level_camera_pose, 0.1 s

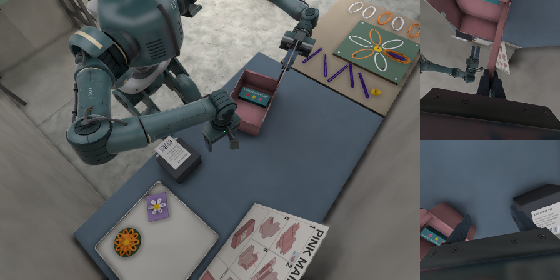R 14 662 322, 0 100 0, -81 0 -59, 86. L 255 591 581, -46 26 -85, 88 3 -47, 6. Base. Camera 782, -3 90 44, 100 4 0
R503665330500600500419500441086 L564648395454526415588503453006 B500500500

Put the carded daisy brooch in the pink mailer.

R492666320499600500414500449086 L564648395454527415588503453006
